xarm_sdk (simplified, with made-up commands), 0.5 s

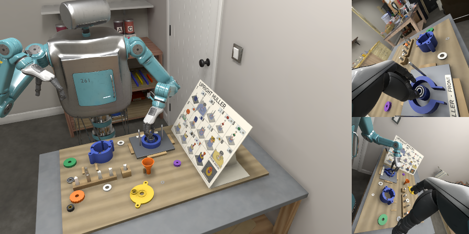R 370 -179 359, 0 0 -100, 50 87 0, 96, tips 15 -12 123, 21 106 124, 4 106 125. L 398 225 95, 0 0 -100, -69 72 0, 16, tips 15 -29 126, 24 -67 128, 6 -54 121. Base. Camera 1422 11 881, -79 27 -55, 31 95 1
right.set_servo_cartesian([369.9, -179.5, 359.3, 179.9, 0.1, 150.1])
right.set_gripper_position(850)
right.move_thumb(15.0, -12.0, 123.1)
right.move_index(21.2, 105.6, 124.3)
right.move_middle(4.1, 106.3, 125.3)
left.set_servo_cartesian([398.1, 225.3, 94.6, 179.9, 0.2, -136.1])
left.set_gripper_position(144)
left.move_thumb(14.7, -29.0, 126.1)
left.move_index(23.9, -66.7, 127.7)
left.move_middle(5.9, -53.8, 121.4)
base.move(0.0, 0.0, 0.0)

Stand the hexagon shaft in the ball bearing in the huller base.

left.set_servo_cartesian([398.1, 225.2, 94.4, 179.9, 0.2, -136.1])
left.set_gripper_position(628)
left.move_thumb(15.2, 11.6, 122.9)
left.move_index(15.2, -106.0, 123.8)
left.move_middle(6.0, -43.0, 75.3)
